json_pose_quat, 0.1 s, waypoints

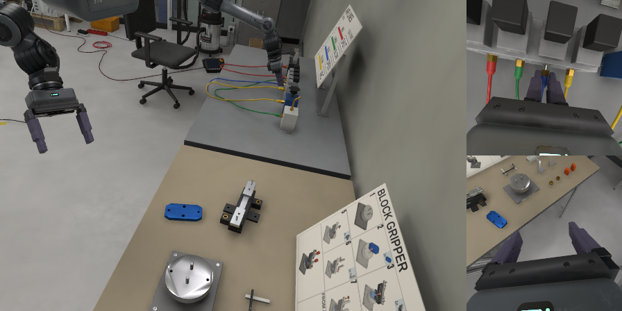R 413 -509 1081, 64 -31 -71, -26 -95 18, 94. L 571 615 881, 40 13 -91, 31 -95 0, 15. Base. Camera 980 -875 1556, -30 73 -62, 88 46 13
{"right": {"position": [0.413, -0.509, 1.081], "rotation": [0.135, 0.919, -0.089, 0.360], "gripper": 0.094}, "left": {"position": [0.571, 0.615, 0.881], "rotation": [0.034, -0.964, -0.155, -0.214], "gripper": 0.015}, "base": [0.000, 0.000, 0.000]}

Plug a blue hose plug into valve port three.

{"right": {"position": [0.414, -0.508, 1.081], "rotation": [0.133, 0.920, -0.090, 0.358]}, "left": {"position": [0.586, 0.619, 0.885], "rotation": [0.035, -0.963, -0.155, -0.217], "gripper": 0.000}}
